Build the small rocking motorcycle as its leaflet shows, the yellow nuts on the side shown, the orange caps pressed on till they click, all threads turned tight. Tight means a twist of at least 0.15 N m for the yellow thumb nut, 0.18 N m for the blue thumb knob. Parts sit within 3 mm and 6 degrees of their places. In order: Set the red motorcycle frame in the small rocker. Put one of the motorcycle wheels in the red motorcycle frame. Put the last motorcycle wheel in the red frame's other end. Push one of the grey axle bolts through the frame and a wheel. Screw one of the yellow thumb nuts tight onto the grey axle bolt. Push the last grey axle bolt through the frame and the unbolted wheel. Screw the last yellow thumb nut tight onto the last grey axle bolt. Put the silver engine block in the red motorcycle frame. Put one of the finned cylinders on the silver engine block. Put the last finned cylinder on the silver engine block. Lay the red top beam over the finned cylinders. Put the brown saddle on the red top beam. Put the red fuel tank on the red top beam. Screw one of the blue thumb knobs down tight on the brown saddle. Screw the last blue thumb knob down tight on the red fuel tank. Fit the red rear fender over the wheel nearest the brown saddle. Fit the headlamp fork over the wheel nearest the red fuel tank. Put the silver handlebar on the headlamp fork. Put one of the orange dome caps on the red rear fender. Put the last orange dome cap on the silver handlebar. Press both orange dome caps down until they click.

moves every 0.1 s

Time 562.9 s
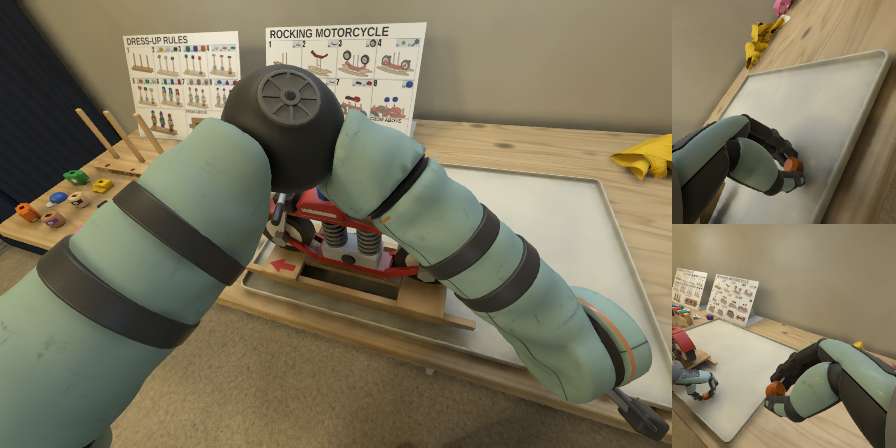C547 R624543260436576510515499599012t512525604i520550606m505550605e625545173 L561608287500600500435500424015t513476605i520449606m505449606e488526298 E519531

Lt500493498i499504498m500502498
Lt501489497i499506498m500503498
Lt501486496i499507498m500504498
hold
Li499507498
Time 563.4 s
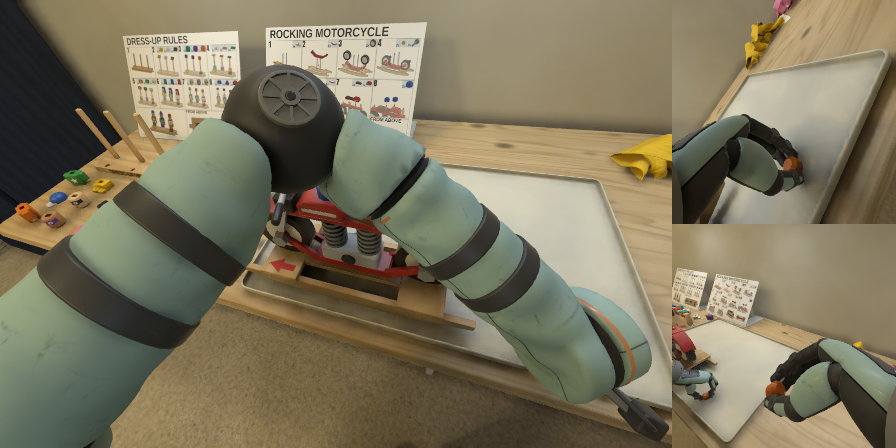C548 R624543260436576510515499599012t513525604i520550606m505551605e625545173 L561608287500600500435500424012t512474605i520449606m506449605e488526298 E519531

Lm499505498
hold
hold
R492499502501497499500 L499496500
R484500507502493497500 L499491500
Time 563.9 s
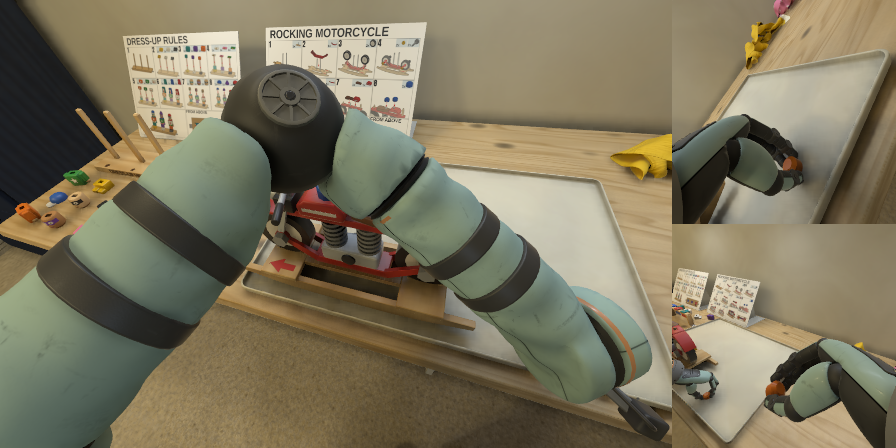C547 R623543261436576509513499599012t513525604i520550606m505551605e625545173 L561607287500600500435500424012t512474605i521450606m505449605e487525298 E519531

R473501513504487495500 L497482500
R462502518506482494500 L496473500
R455503521507478494500e504486522 L492464503500499500500
R451504523508476493500e505490529 L488456505500498500500
R451504523508476493500e506496535 L484454506500498500500
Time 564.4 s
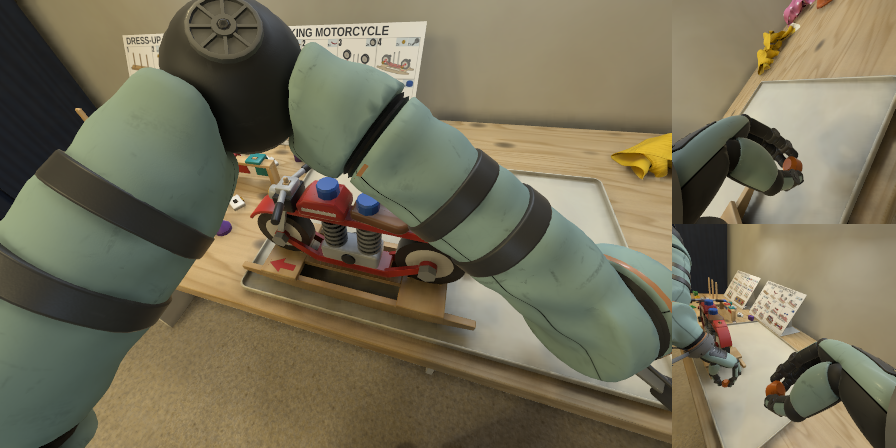C548 R603546271445583496477489597012t513525604i520550606m505551605e627539183 L558591288501600500436501423012t512474605i521450606m505449605e481514297 E519531

R454503521507477493500e506500537 L482454507500498500500
R455503521508477493500e506513547 L481452508500498500500e486485498
R452504522508477494500e504528559 L480450508500498501500e471473496
R449504524508476493500 L477452510500498500500
R447504524509475493500 L473455512500497500500
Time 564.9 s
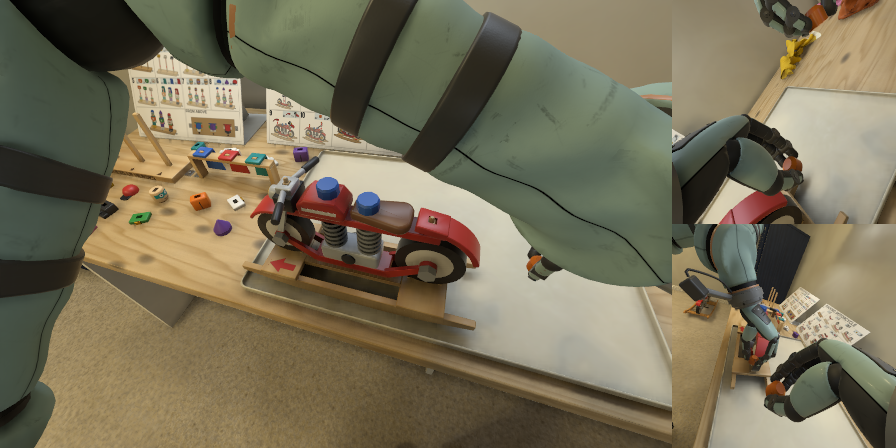C548 R578549283461591486435484574012t513525604i520550606m505551605e629547211 L548566293501600500439501421012t512474605i521450606m505449605e465498296 E519531

R446504525509474492500 L466464515500496500500
R446504524509474492500 L460475518500495500500
R446504523509475492500 L454484521500494501500
R447504523509475493500 L450491522500494501500
R448505523509475493500 L448494523500494500500
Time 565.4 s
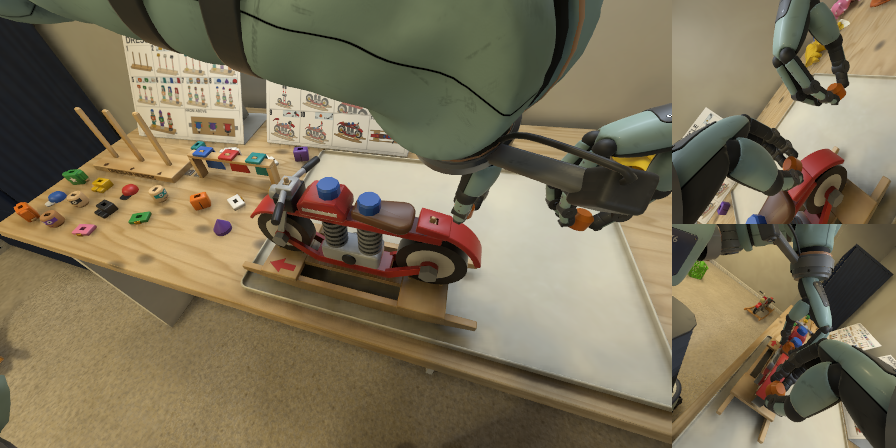C548 R553553295480597486408487537012t513525604i520550606m505551605e615551246 L529554302502600501446501416012t512474605i521450606m505449605e440494296 E519531

R448505523509475492500 L447495524500494500500
R450506522508476492500 L448495524500494501500
R455507519508478493500 L448495524500493501500
R466509514506483495500 L448495524500493501500
R478511508504489497500 L449495523500494501500
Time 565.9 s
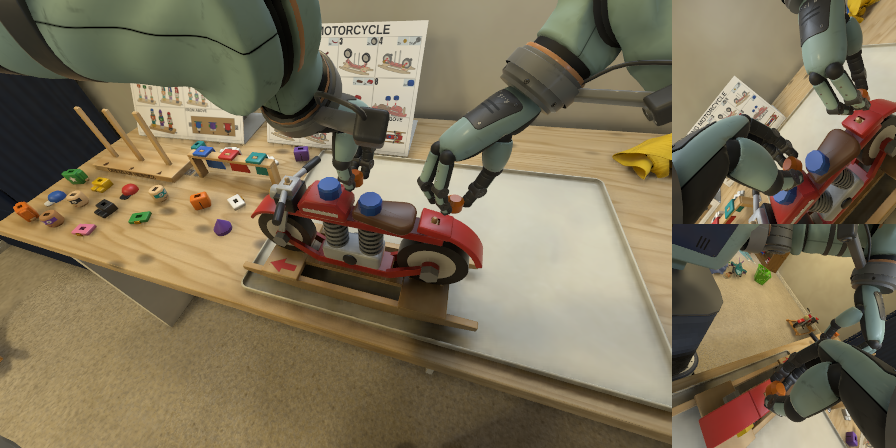C548 R527558308499600495401499489012t513525604i520550606m505551605e593548267 L498551317503600501457502410012t512474605i521450606m505449605e412501292 E519531

R489510504503495499500 L452497522500494501500
R497506501502498500500 L457499520500494501500
R500503499 L468502515500496500500
L480507509500497500500
L490508504t503489497i498507498
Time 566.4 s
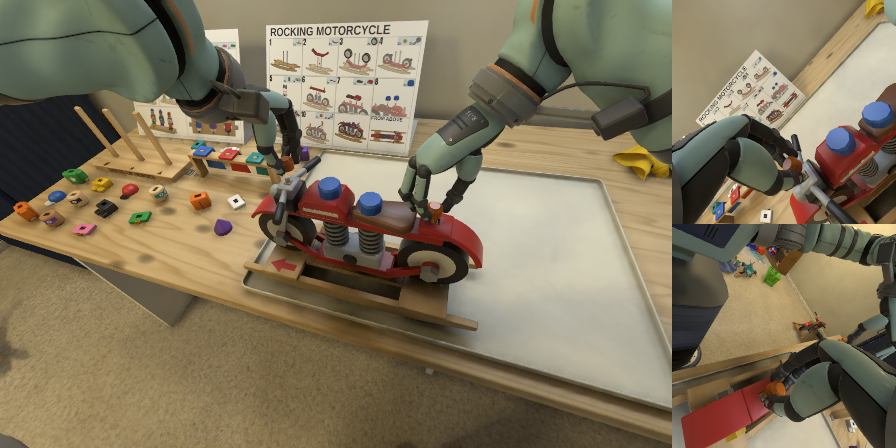C548 R524561310501600498401500484012t513525604i520550606m505551605e590550269 L478552327503600500465502406012t512474605i521450606m505449605e396510285 E519531

L496506501
L500502499
Rt500510497i499492497 L501500498
hold
Lt500488496m501504498
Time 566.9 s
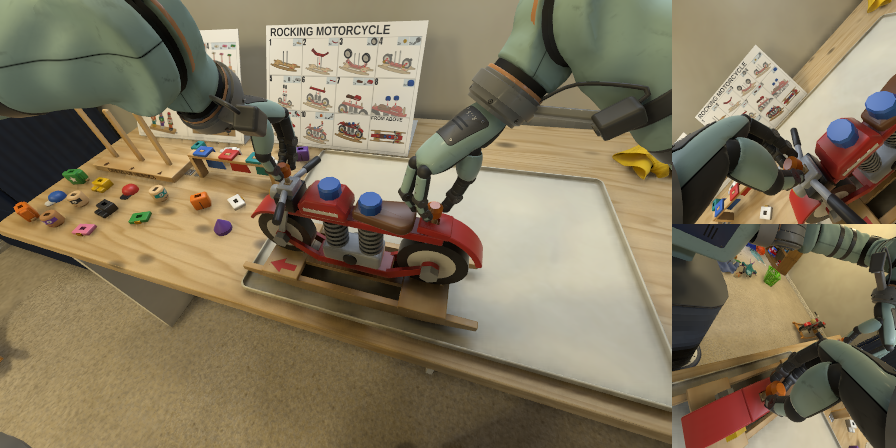C548 R524561310500600498401500484012t512525604i521550605m505551605e589550269 L477555327503600501465501406012t514474605i520450606m505450605e395511285 E519531

hold
hold
R501499498
R502499498 L502498498
hold
